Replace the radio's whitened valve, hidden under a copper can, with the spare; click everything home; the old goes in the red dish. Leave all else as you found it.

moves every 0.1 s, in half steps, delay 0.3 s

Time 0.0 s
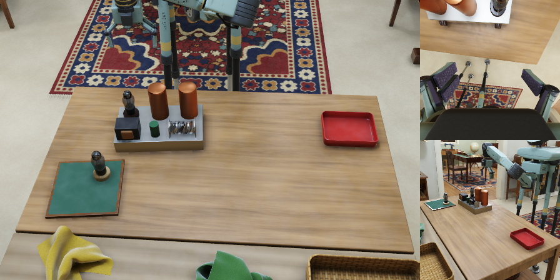C546 R434713561500600500400500495120e517686563

hold
B504497500
B515489500
B528480501
B538472501
B540470501
B536473500
B525482500
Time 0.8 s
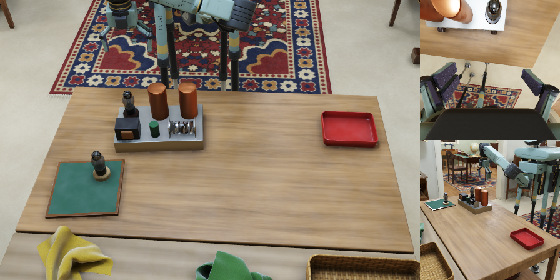C546 R429713553500600500400500495120e513686558

hold
hold
hold
hold
hold
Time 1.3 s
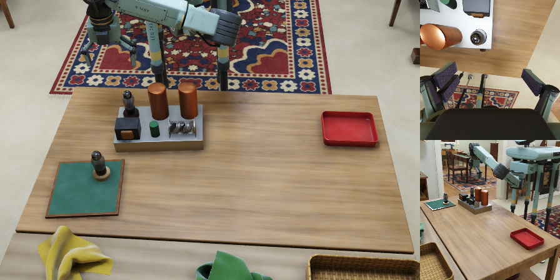C546 R420713539500600500400500495120e503686542

hold
R502500500500500500460
R510502495500500500460
R523504489500500500460
R541506481500502500500e537508512
R554510475e554496530
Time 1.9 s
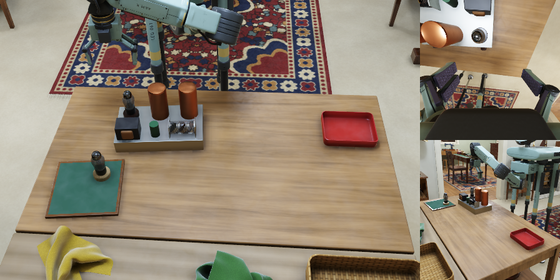C546 R420713540500600500400500495120e504686543

R564512472500502500460e560502532
R566512470500502500465e556512528
R564510470e554502536
R564510470500502500500e552496539
R566510470e548506533
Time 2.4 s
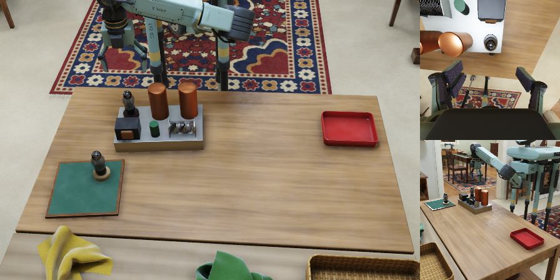C546 R431715535500600500400500496098e514688548

R562510472500502500500e542506531
R548510477e532496532
R533506486e522488527
R516502493e509492515
hold
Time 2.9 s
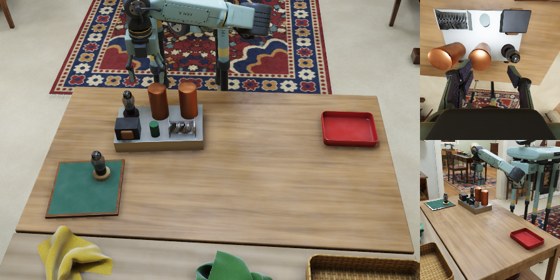C546 R448718527499600500400499498072e527690556

hold
hold
R500508504
R499518508
R500534506
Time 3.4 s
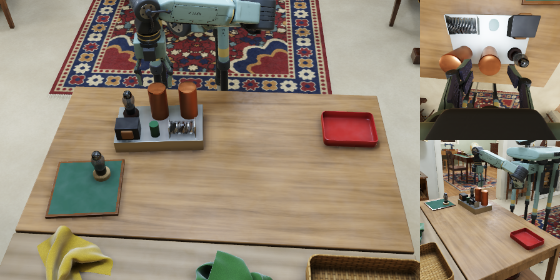C546 R452718525500600500400500498072e530688560

R500548504
R500558500
R500558500500500500463
R500546500
R500530500
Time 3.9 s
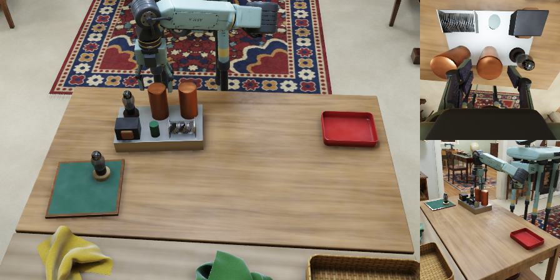C546 R452726527500600500400500498072e532691560

hold
hold
hold
hold
R500500500
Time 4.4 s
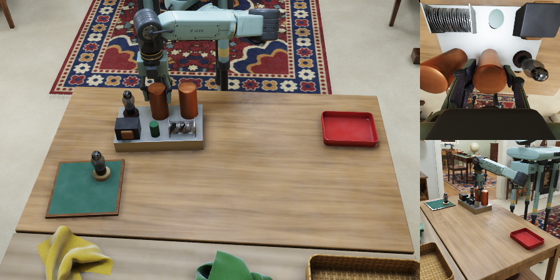C546 R452735526500600500400500498054e534696559

hold
hold
R500492500
R500484500
R500476500
R500466500
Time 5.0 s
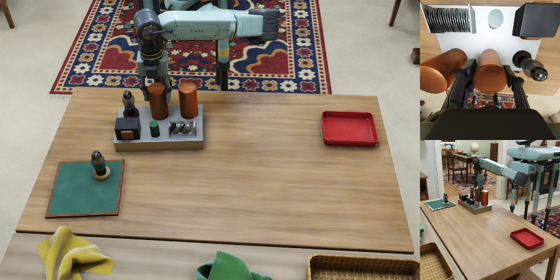C546 R452735527500600500400500498054e534696559

R500448500
R500428500
R500414500e482454507
R500410498e476450506
R499416490e474456502
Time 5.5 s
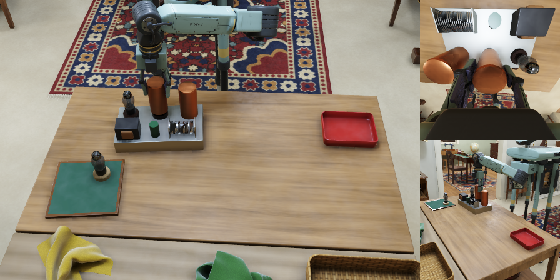C546 R452727526500600500400500498054e532693559

R499430480
R501452478
R501470482
R501488490
R500496496
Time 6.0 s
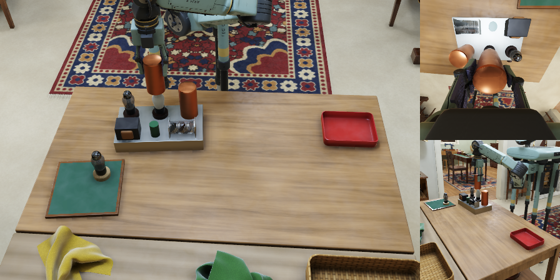C546 R452706524500600500400500498054e527682560

hold
hold
R501504488
R500508470
R502514444
R503520424
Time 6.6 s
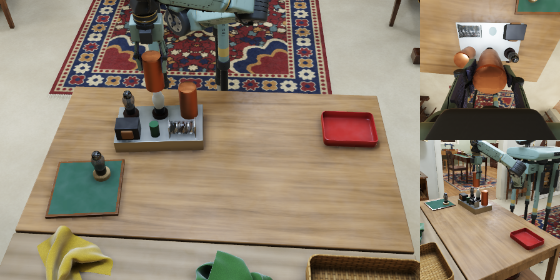C546 R452702522500600500400500498054e524681559

R506526408
R507528396
R505530392
R505532396
R504546406
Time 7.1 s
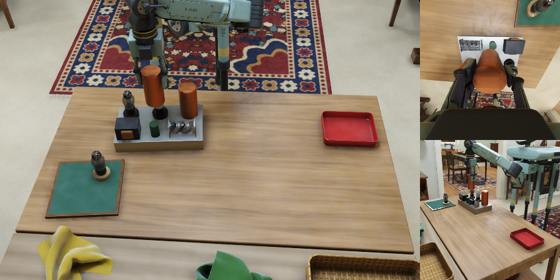C546 R453706507500600501400500498054e520684553

R505562424
R503582450
R502598470
R501604488
R500596498
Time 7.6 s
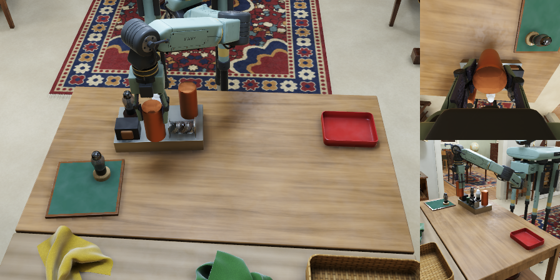C546 R454717483500600501400500498054e510690544

R500574500
R500554500
R500536500
R500526502500500500518
hold
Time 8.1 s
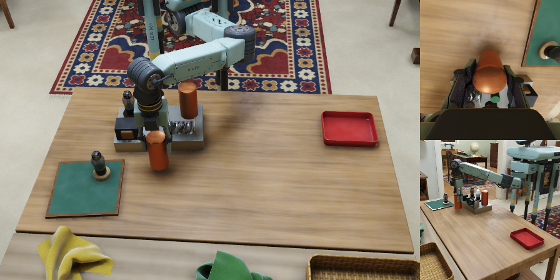C546 R455741479500600500400500498054e515702542

R500502500
hold
hold
hold
hold
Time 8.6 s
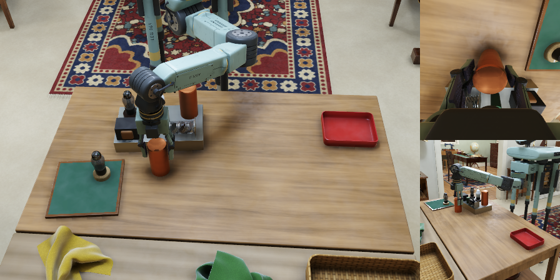C546 R455746479500600500400500498066e516705542

hold
R500486500
R500468500
R500438500
R500418504
R499418518
R498430536500500500484
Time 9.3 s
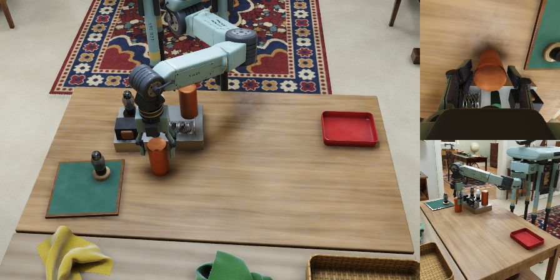C546 R455743479500600500400500498072e516703542

R498456566
R496472590
R495484608e549484541
R495488614
R495490616502502500500
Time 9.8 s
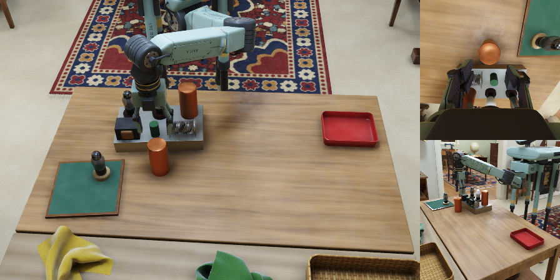C546 R454725486500600500400500498065e516694545

R495490610
R496494598
R497496582
R497506552
R498514526
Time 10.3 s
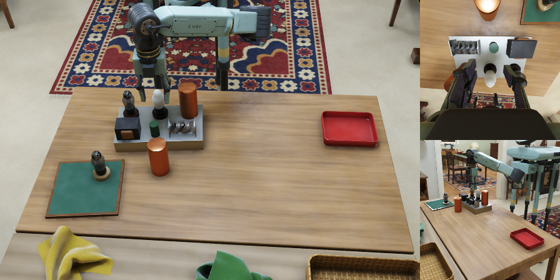C546 R453722514500600499400500499056e527691556

R499514510
hold
hold
hold
R500508498
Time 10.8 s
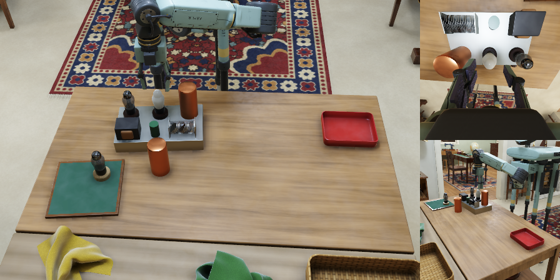C546 R452723527500600500400500499056e531691559

R500518500
R500534500
R500544500
R500552500
R500550500500500500470e510518501
R500538500
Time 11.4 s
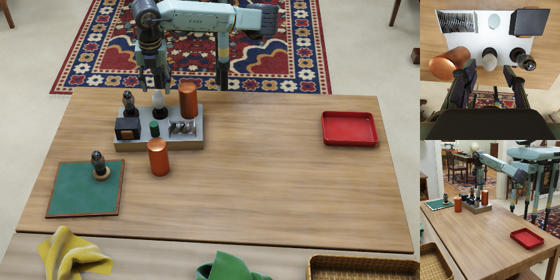C546 R452727527500600500400500499056e532693559

R500524500
R500512502
R500504500
hold
hold
